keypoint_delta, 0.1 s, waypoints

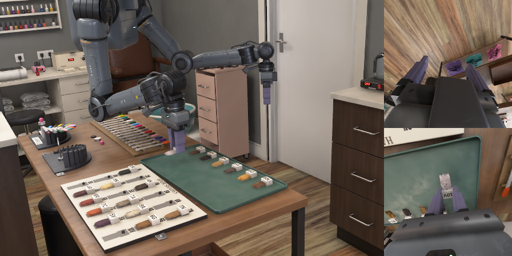R -77 457 1266, 0 100 1, -54 0 84, 25. L 295 456 1811, 0 100 0, -14 0 -99, 94. Base. Camera 511, -2 30 95, 100 7 0

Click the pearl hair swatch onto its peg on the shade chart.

R485494429487501520513501480 L500499500 B500500500
